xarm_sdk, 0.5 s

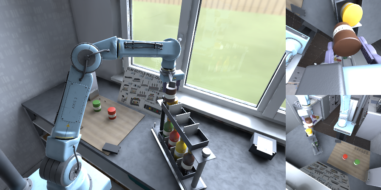R 540 -175 440, 0 0 -100, 77 -64 -1, 55. Base. Camera -81 -438 886, 69 43 -58, 54 -84 1
arm.set_servo_cartesian([540.0, -175.2, 439.9, -179.7, -0.1, 50.5])
arm.set_gripper_position(653)
base.move(0.0, 0.0, 0.0)

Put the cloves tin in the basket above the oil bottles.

arm.set_servo_cartesian([535.9, -235.9, 421.4, -180.1, 0.0, 51.4])
arm.set_gripper_position(601)
base.move(0.0, 0.1, 0.0)
